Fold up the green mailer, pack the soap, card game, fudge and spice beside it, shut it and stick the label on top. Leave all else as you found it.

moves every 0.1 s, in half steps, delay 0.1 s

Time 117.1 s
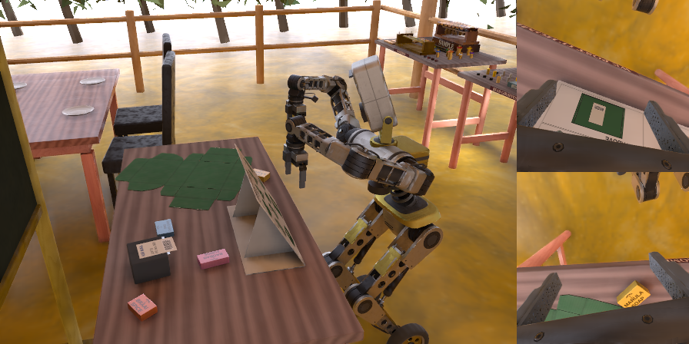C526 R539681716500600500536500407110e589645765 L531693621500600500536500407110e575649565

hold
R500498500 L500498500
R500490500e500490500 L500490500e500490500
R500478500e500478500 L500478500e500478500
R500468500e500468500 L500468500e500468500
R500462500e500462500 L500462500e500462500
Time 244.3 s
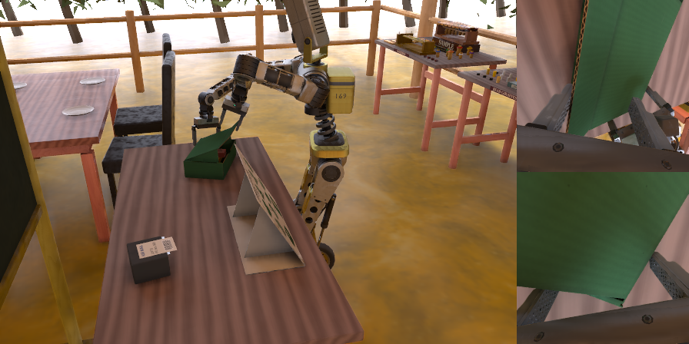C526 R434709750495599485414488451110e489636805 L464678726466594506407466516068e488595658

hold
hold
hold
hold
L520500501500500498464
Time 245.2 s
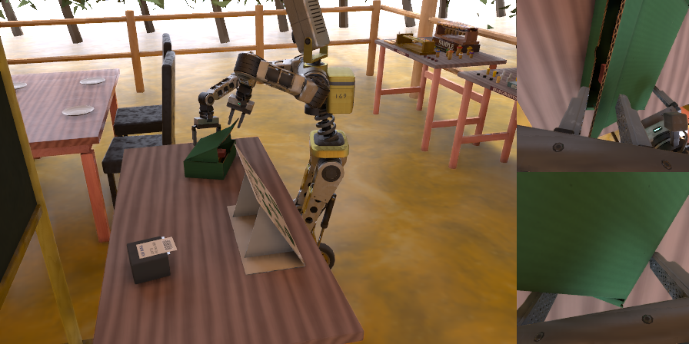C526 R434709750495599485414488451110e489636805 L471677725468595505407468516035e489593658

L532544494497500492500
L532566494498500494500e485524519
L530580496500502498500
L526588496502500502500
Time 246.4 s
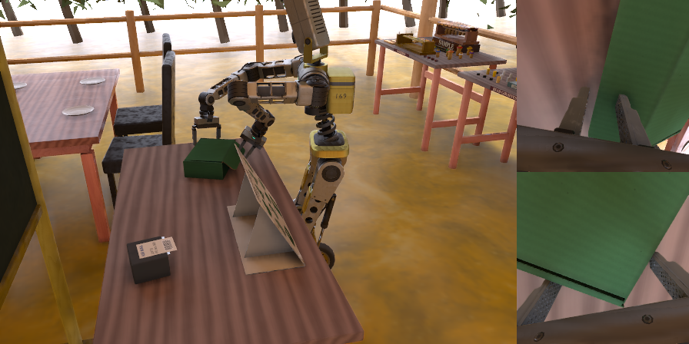C526 R434709751494599485413488452110e490636805 L477713725446584510417445514034e480622669

L466480506e503502482
L468460504500498504500e504492476
L472446504
L474444502500500500500
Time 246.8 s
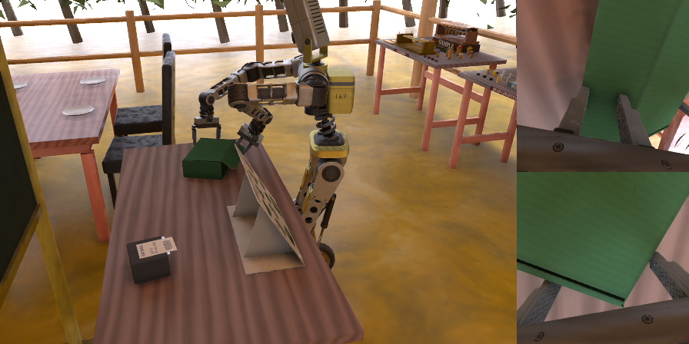C526 R434709751494599485413487453110e490636806 L473708725444582510419443514035e480623665

L476446504500500496500
L474452504500500494500
L476462504497498492500
L480476503497500492500
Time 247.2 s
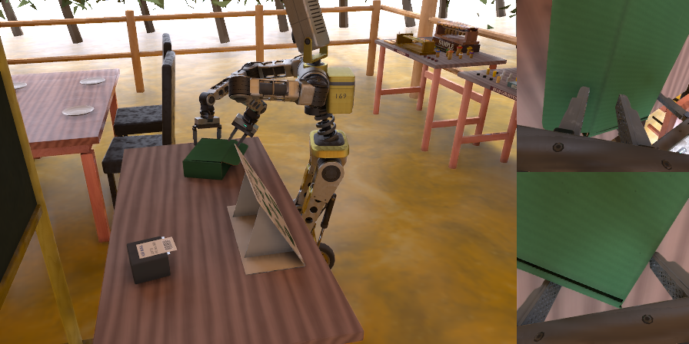C526 R435709750495599485413488452110e490636806 L468697726447584510417446514035e481615661

L484490503497500492500
L490496501
L498498500500500498500
hold
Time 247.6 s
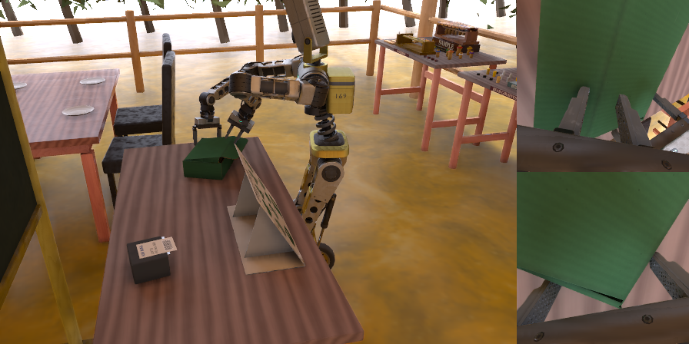C526 R435709750495599485413488451110e490636806 L465695726451587508415450515035e482611660

L500502500
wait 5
R502500502500502500500 L500486498502482494500
R504500502500504500500 L500470498501462486500
L500454496503446478500e503476514
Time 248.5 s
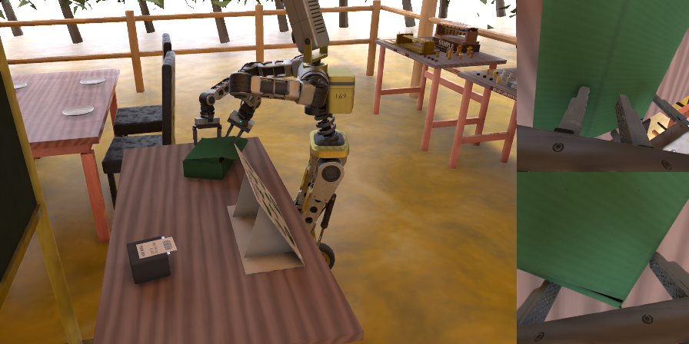C526 R435709750495599485413488452110e490636806 L465694726452588506413452510035e482611660

L502446494504436472500e505472512
L514448493504430470500
L528456492502428470515
L545466487502428470500
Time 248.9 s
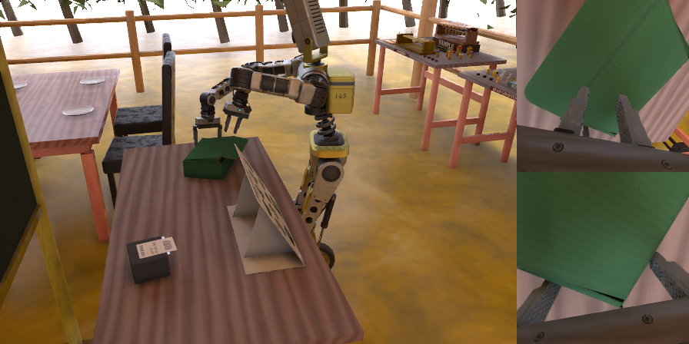C526 R436709750494599485413488453110e490636806 L467682725474596489412472461035e483606663

L559476486504428470500e503496492
L565484484504430470500e505496484
L561492488502430470530e503506478
L549516491502434472500
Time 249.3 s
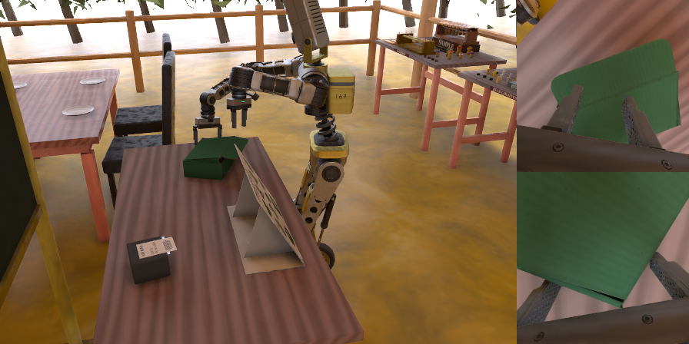C526 R436709750494599485413488453110e490636806 L480677722504599486441491420065e484606660

L534540496502440474500
L516550499503454480500
L504546502501468488500
L500528502500484494500
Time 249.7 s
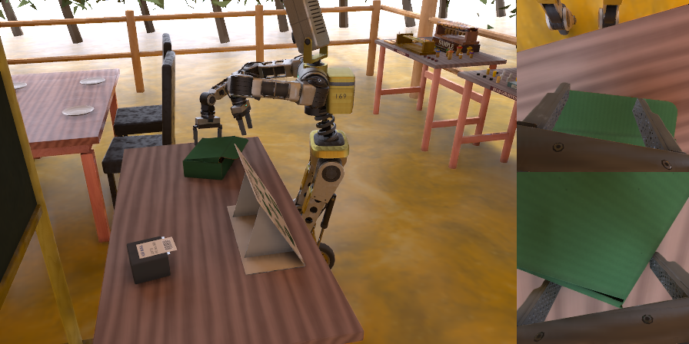C526 R436709750494599485413488453110e490636806 L486684721524597493474499403080e483612656

hold
hold
hold
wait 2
L500498500
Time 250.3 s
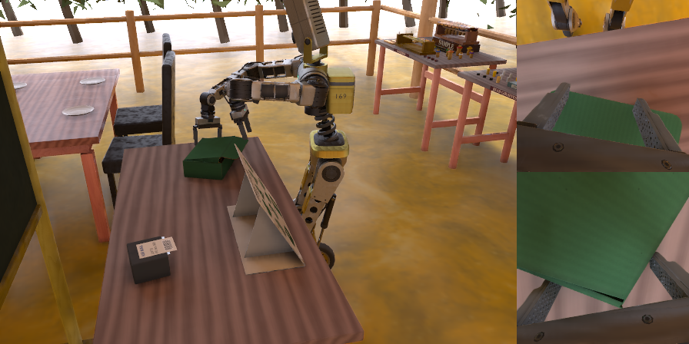C526 R436709750494599485413488453110e490636806 L486687722527596494481500402080e483615656

hold
hold
hold
L504510500502500506500
L508524499503502514500
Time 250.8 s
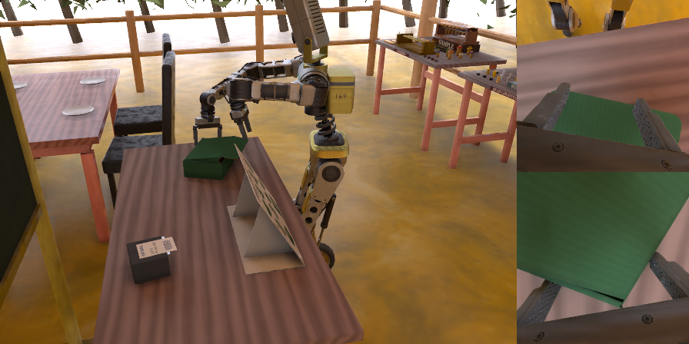C526 R436709750494599485413488453110e490636806 L486687722527596494481500402080e483615656

L512538497503502522500
L514548497506500526500e502498494
L510556497508500526500
L500558500506500524500
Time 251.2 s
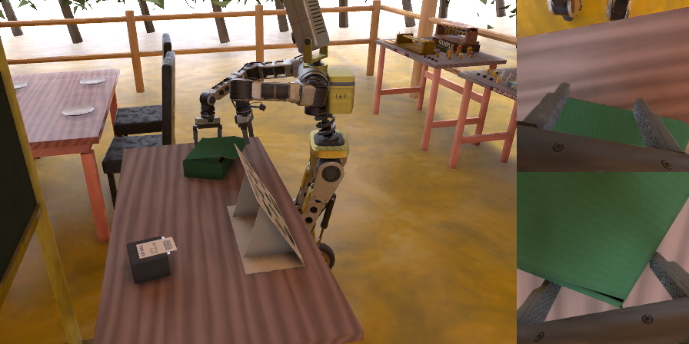C526 R436709750494599485413488453110e490636806 L488695721513599497480500402080e483615655

R502500500500502500500 L486542503503500518500
R504500502 L474522506503500512500
R506500502 L472506506
L476500506
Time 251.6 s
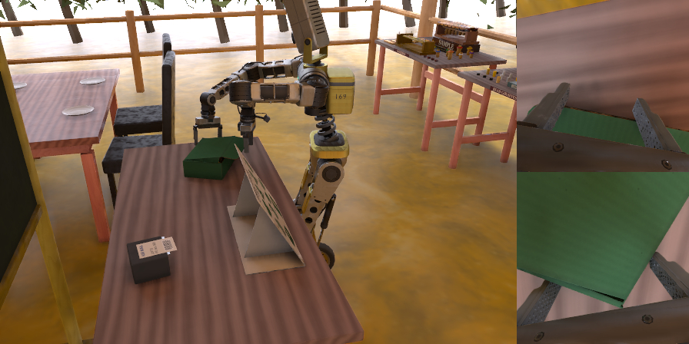C526 R436709751494599485412488454110e490636807 L485704722499600500480500402080e482618657

R506500498 L470498506
R508500497 L466498506
L462496508500498500500
L464496508500498498500
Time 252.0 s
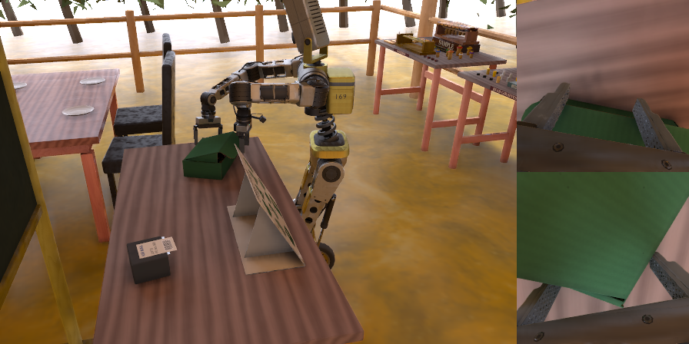C526 R436709751494599485412487455110e490636807 L481704723499600500479500402080e482619657

L476496506
hold
L494498500
hold
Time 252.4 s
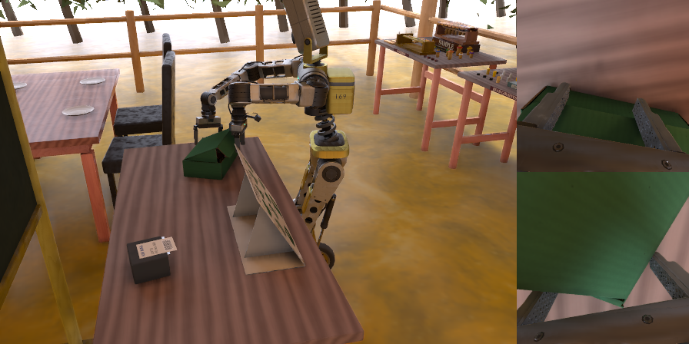C526 R436709751494599485412487455110e490636807 L477704724501600500479500402080e482619658

hold
L480496503500498500500
L466494506500498498500
L462494506e497498514
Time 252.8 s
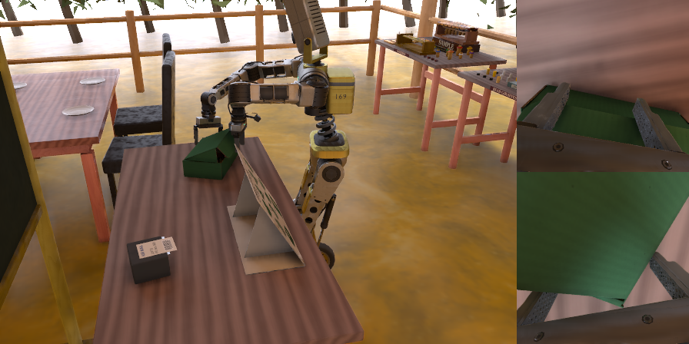C526 R436709751494599485412487455110e490636807 L475704724501600500479500402080e482620658

L462496506e497494516
L464496506500498500500e497502514
L470498506
R504502496 L482498503
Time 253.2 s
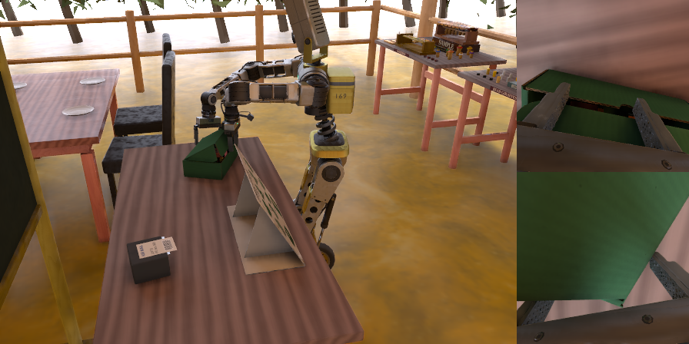C526 R436709751494599485412487455110e490636807 L467703726502600500479500402080e481620661

L492498501
hold
hold
R504508498502498500500
R504514498504498500500
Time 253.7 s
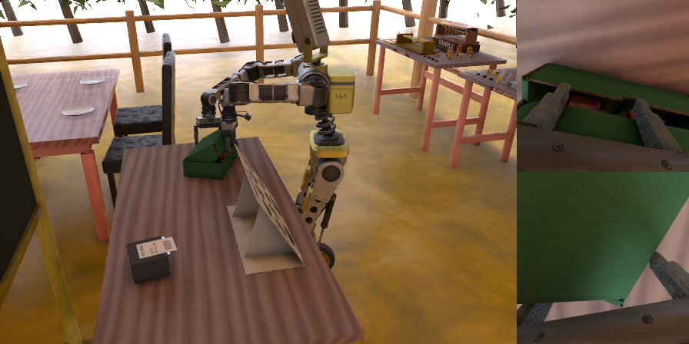C526 R436709751494599485412487454110e490636807 L466703726502600500479500402080e481620661

R504522498504498500500
R504528498504498500500
R504532498504498500500
R504534498506498500500
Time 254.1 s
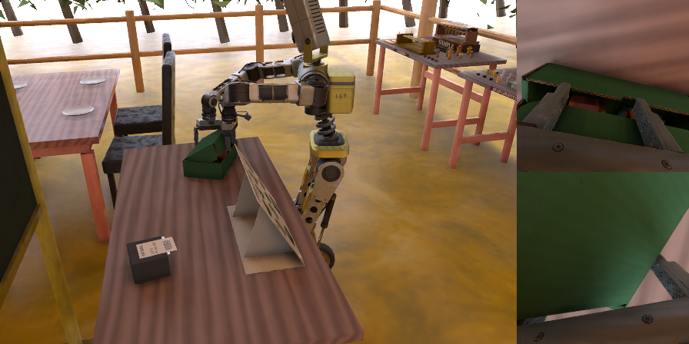C526 R436712751492599487412487454110e490637806 L466703726502600500479500402080e481620661

R504538496
R504536496
R504524496
hold
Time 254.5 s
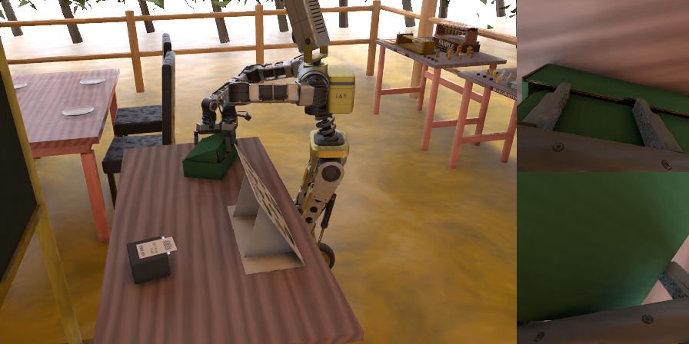C526 R436717751491599489412487454110e490639804 L466703726502600499479500402080e481620661

hold
hold
R504520498 L498496500500500500500
R504524498 L504494498500502500500
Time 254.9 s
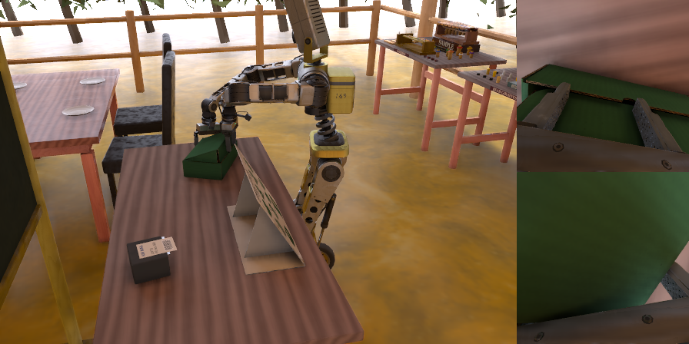C526 R436717751492599489412488454110e490640804 L466703726502600499479500402080e481620661

L512488495
L519478491
L515454483
L500430476
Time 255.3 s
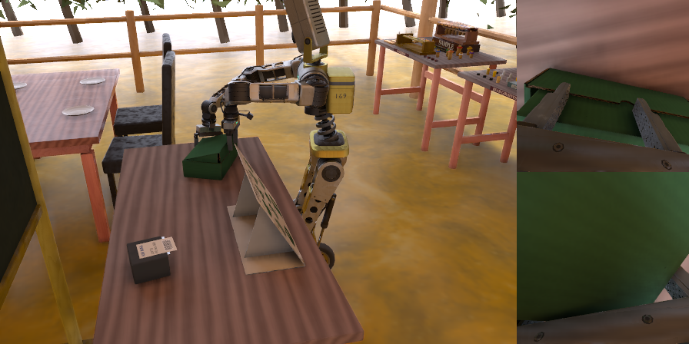C526 R436719751492599489412488454110e490641803 L469701725502600499478500402080e481619659

L478426469e516458467
L460434467
L440462470
R504506498 L434494478500500500500
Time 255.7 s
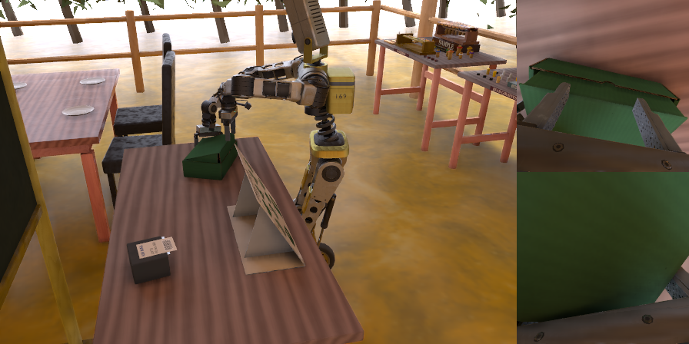C526 R436719751492599489412488454110e490641803 L465686718502600499478500402080e485611652

R498494502 L453528489
R493480512e501482510 L478550495
R493472543e504476532 L498558496
R497474574502496502500e512476553 L508558497
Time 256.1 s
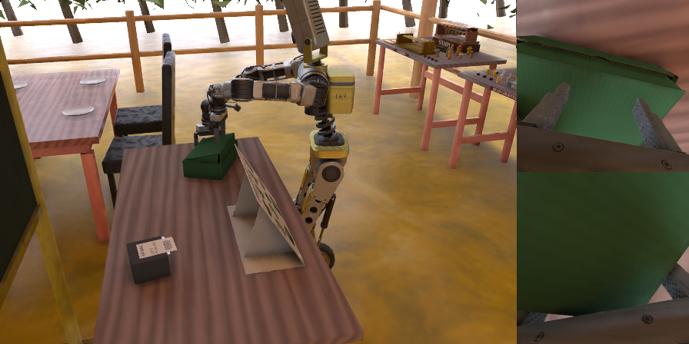C526 R435717752492599490412488453110e490640804 L455690715502600499478500402080e484615653

R500472594518482505500 L510556499
R503466600535466510500 L508554499
R501462600545454511500 L504544498
R501462600551450513460 L502530498
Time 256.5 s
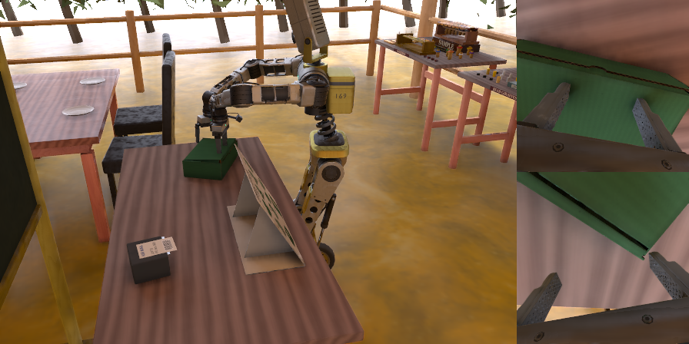C526 R435711771488599501420491441110e492633815 L457702715502600500478500402080e483621653

R499462600551450513460e514452529 L500516500e500508500
R495466601551452513460e516456531 L500504500500502500500e500498502
R491470601551452513460e520464533 L500486500502518500500e502482498
R490472599551450513500 L502460500504536504500e507474484
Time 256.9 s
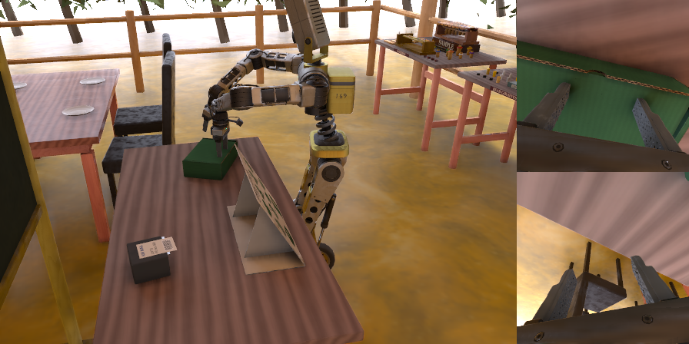C526 R434703793472591531447512416058e496623823 L457705715501600500478500403080e483622654

R492470597551450513500e535492552 L508434501506554506500e512466473
R492470597551452513500e548520565 L522422503507568508460
R488470599549452513500e561528572 L538424503507572508460
R488470595549450513500e564522566 L554434504507572508460
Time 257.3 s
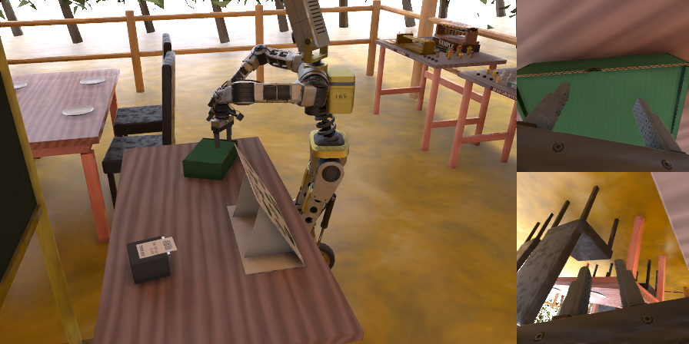C526 R432696814448572547478542412030e504621834 L459693715498600504443502418077e485615649

R490470591551450515500e574524565 L564444504507568508473e515486479
R490468591551450515500e582526561 L564452502507562508500e520484469
R490466591551450515500e588524554 L550462503506548506500e518480475
R492468587551450515500 L534476502504534502500
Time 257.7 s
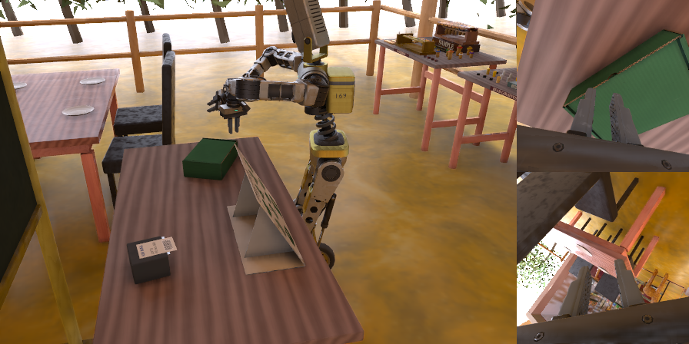C526 R429690835424547545502571430030e519626848 L472680716495599511410500457019e490610641

R493470581547452515500 L516488501502518500500
R495476571543456511500 L506498500
R496482554533466508500
R498486538522478507500
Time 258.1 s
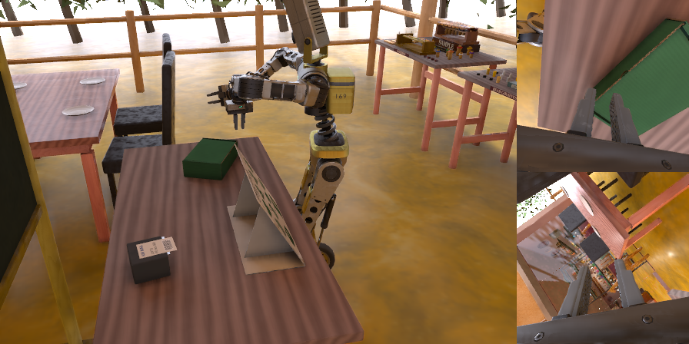C526 R428683853407525528514592463030e535629856 L477676716496599514404500472019e491608639

R499492518512488505500
R498496506504496502500
hold
hold
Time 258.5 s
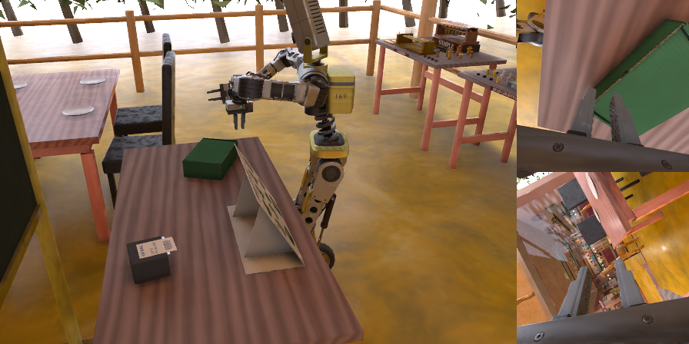C526 R427682858404520520514596474030e539630858 L477676716496599514404500472019e491608639

R500500498 B499500501
B497500506
B494500516
B489500528
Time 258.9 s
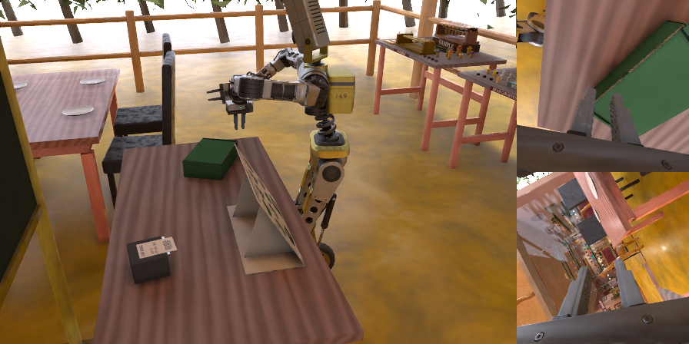C526 R427682856404520519515596474030e537630857 L478677715496599513404500470019e495608637

R500500498 B484499539
R500498498 L502498498 B481499549
R500498498 B478499558
B475499565
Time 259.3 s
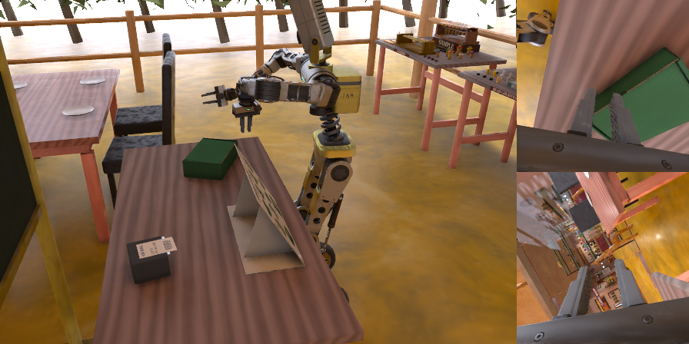C526 R420682840402520508517596476030e530630853 L486676705495599513408500461019e509608630

R500500498 B472498571
B470498575
R500500500 L500500500 B470498577
B470498577
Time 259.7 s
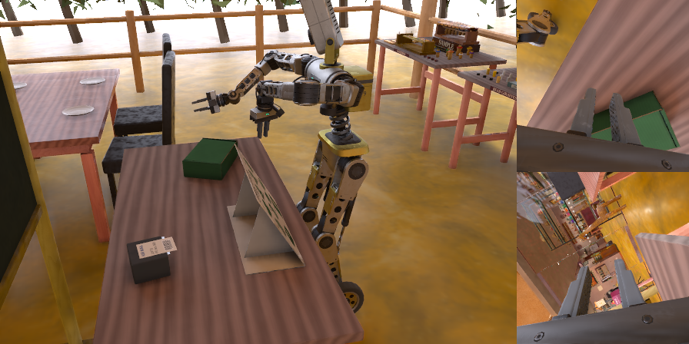C526 R411682801403520485522596481030e514630838 L508676686492599511420500440019e554608618

R500500498500498500500 B471498576
B472498572
R500500502 B474498567
B476498561
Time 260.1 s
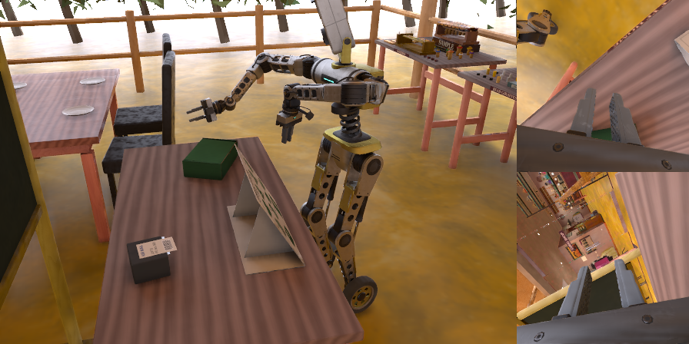C526 R412682764409520463526596487030e504630824 L532676674489599509436500423019e591608618

B479499553
R500500502 B483499543
B488500532
R498502502 L498500502 B492500521
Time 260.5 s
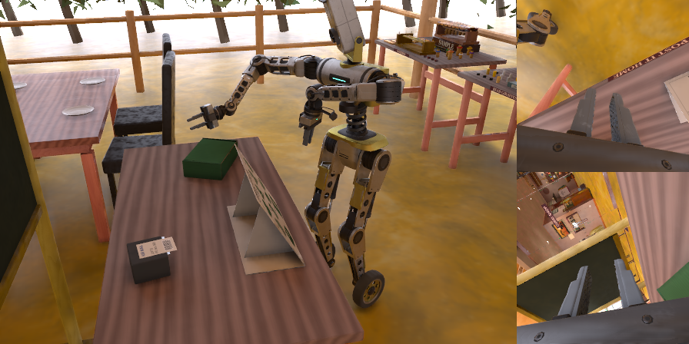C526 R417681742415520450528596490030e500630816 L548676669488599508447500415019e611608621

R498502502 B497500510
R500502504500502500500 L498500500 B503500507
B511500514
L498502498 B520500527
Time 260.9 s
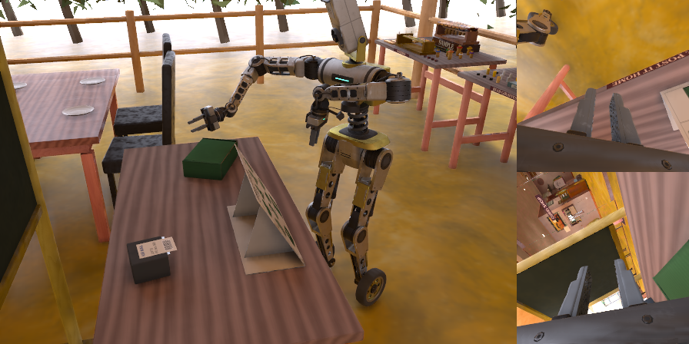C526 R418681735417519447528596491030e498630813 L553676668488599507451500413019e617608623

R498500494 B529501540
R498500494 L500502498 B537502551
R500500494 B543503560
B548503567
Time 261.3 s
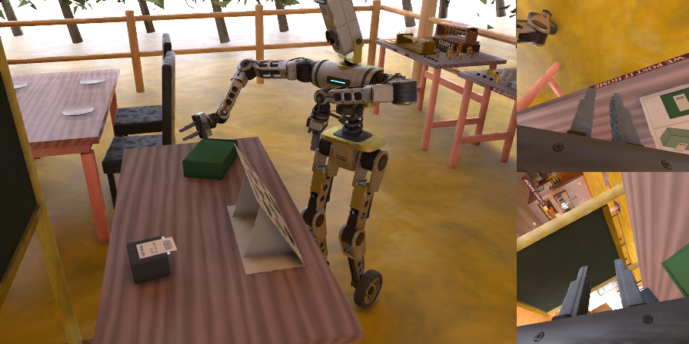C526 R412682705424519438529596494030e482630791 L553676654487599505461500408019e622608616

B552503572
R500500498 B554503575
R500500498500498500500 L502500498 B555504576
B554504574
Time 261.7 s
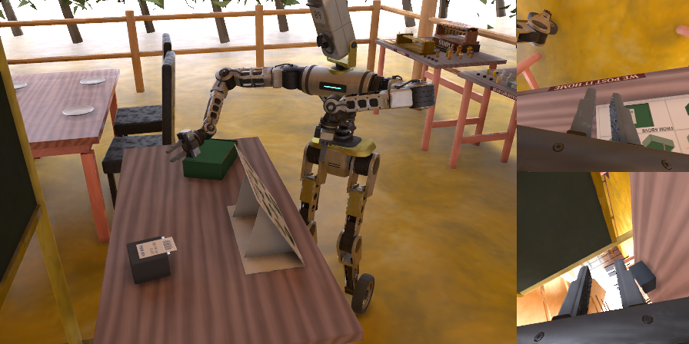C526 R409682647439520423530596501030e460630747 L558676628486599503482500402019e633608606

B551504571
B546503565
B541502557
B534502548
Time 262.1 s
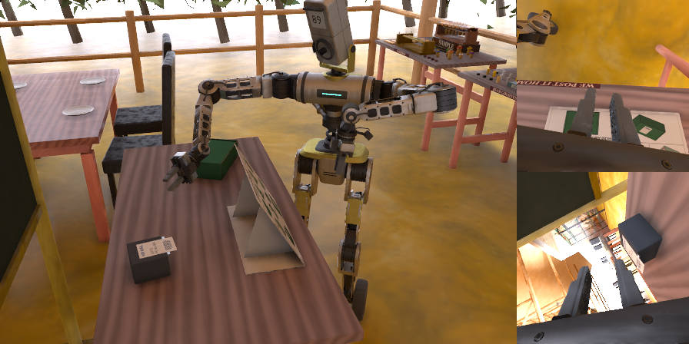C526 R419682590457520412529596508030e447630698 L569676602486599500503500400019e647608598

R500500504 L498500502 B527501538
R500498504 B518501526
R498498504 B509500513
R496498506500502500500 L498498502
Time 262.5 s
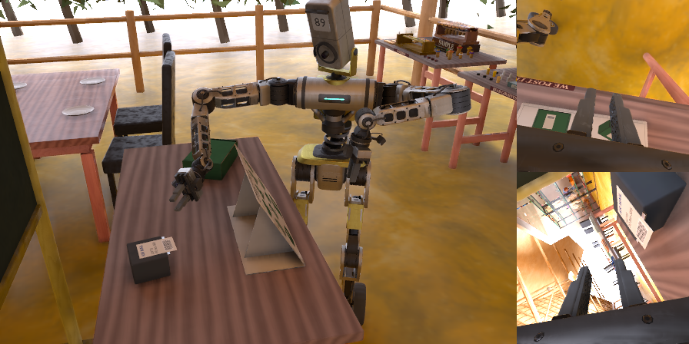C526 R430682559468520407527596511030e445630670 L577677590486599498515500401019e656608595

hold
hold
hold
R500504498
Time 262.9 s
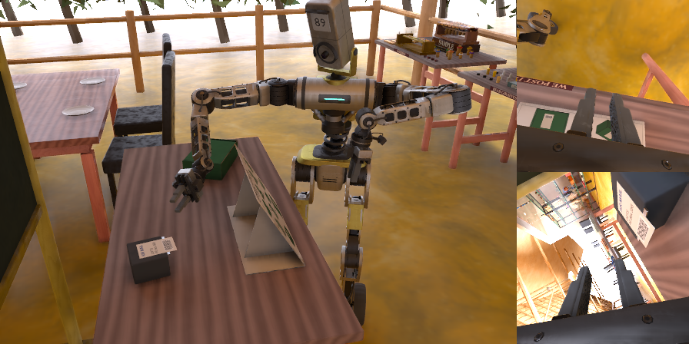C526 R430682559468520407527596511030e445630669 L577676590486599498516500401019e656608595

R502528498
R504554496
R503582488500498500500
R501594478
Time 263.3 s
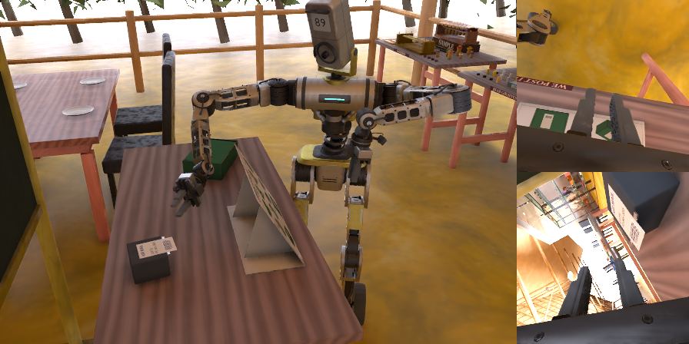C526 R431688558468520407527596511030e446633666 L577676590486599498516500401019e656608595

R493580458500498500500e531546428
R484552441
R482526445
R485512461
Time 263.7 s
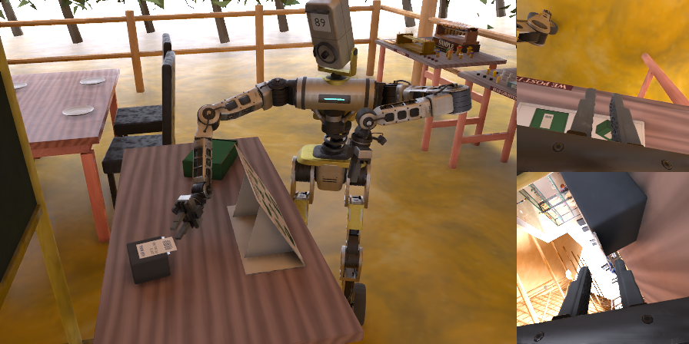C526 R429704549470519407527596511030e452643652 L577676590486599498516500401019e656608595

R491504481
hold
R500500500
R500498500500500500470
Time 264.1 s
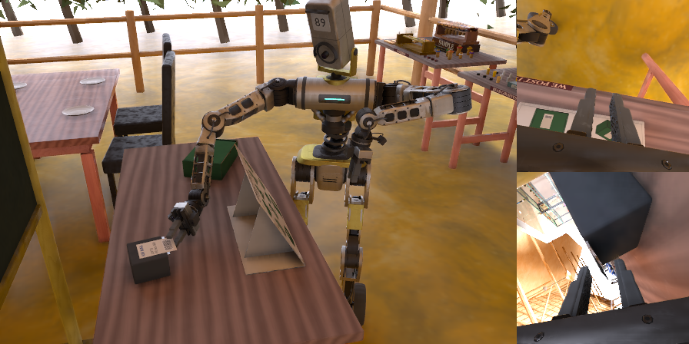C526 R428706544469519407527596511030e455646647 L577676590486599498516500401019e656608595

hold
R500500500
hold
hold
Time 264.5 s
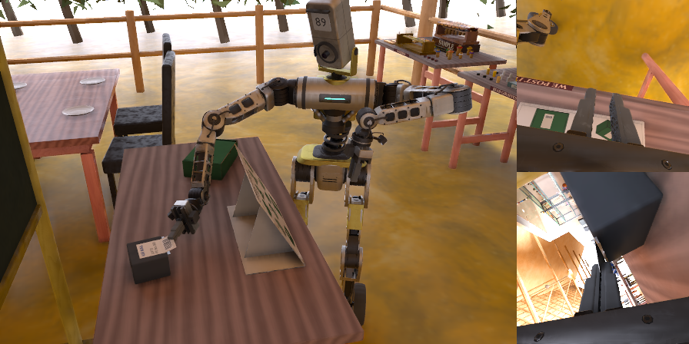C526 R427703544469517406526596509000e455645647 L578676590486599498516500401019e656608595

hold
hold
hold
R502516502
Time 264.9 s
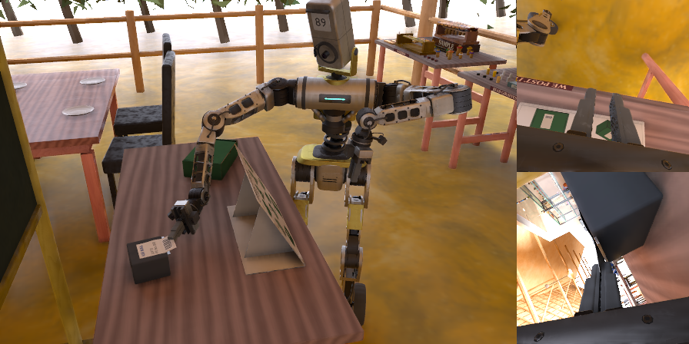C526 R427703544469517406525596509000e455645647 L578676590486599498516500401019e656608595

R506506504
R514492505
R529470512
R537448516
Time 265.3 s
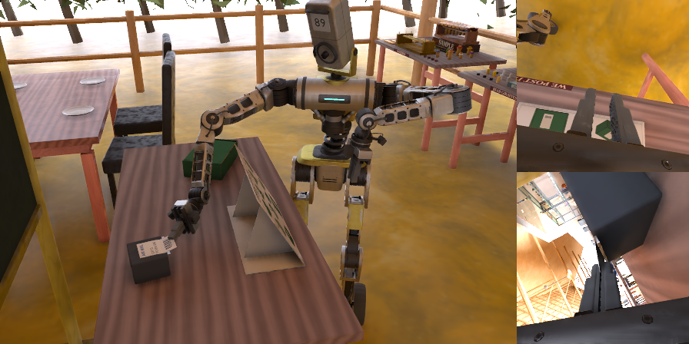C526 R428703544469519407526596511000e454644648 L577677590486599498516500401019e656608595

R539438515e476456534
R539438515e480456531
R529436512e484460529
R516440505
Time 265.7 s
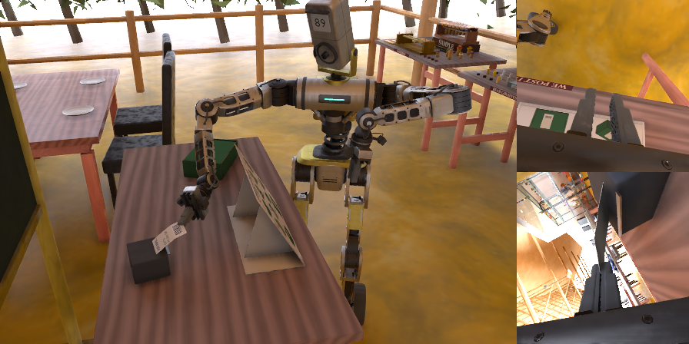C526 R437690548469520407527596511000e449635656 L577676590486599498516500401019e656608595

R506454502
R502468500
R500482500
hold
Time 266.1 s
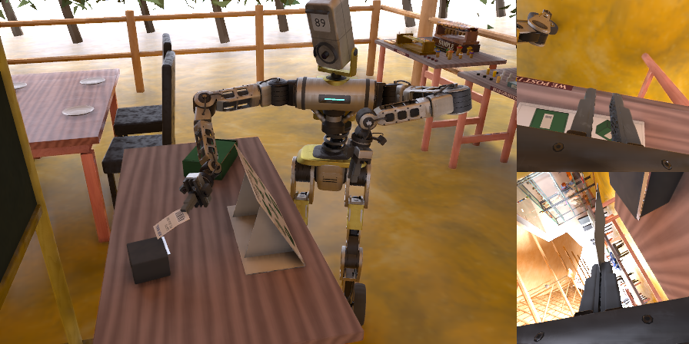C526 R439680549469519407527596511000e447630660 L577676590486599498516500401019e656608595

hold
hold
hold
B499500499
